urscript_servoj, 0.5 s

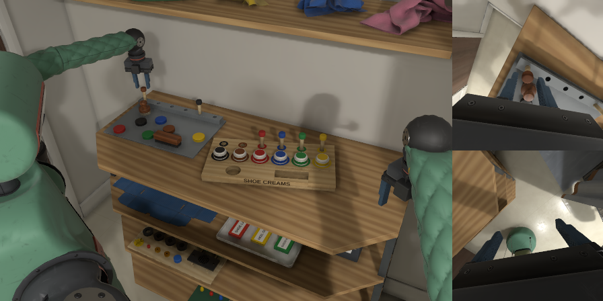R joints 70 48 -52 107 -97 115 -128, 752 -288 1080, 0 0 -100, 0 -100 0, 110. L joints 79 83 -86 68 91 -83 31, 647 946 904, 0 1 -100, 73 -69 0, 39. Torso joints 643. Camera 101 -636 1773, 41 68 -61, 84 -54 -5
servoj([1.2214, 0.8447, -0.9063, 1.8623, -1.6963, 2.0077, -2.2306]) # right
rq_move(0) # right
servoj([1.3798, 1.4524, -1.4960, 1.1878, 1.5866, -1.4441, 0.5474]) # left
rq_move(165) # left
set_torso([0.643])

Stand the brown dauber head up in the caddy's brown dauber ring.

servoj([1.3503, 1.4468, -1.5016, 1.1812, 1.5957, -1.4097, 0.5455]) # left
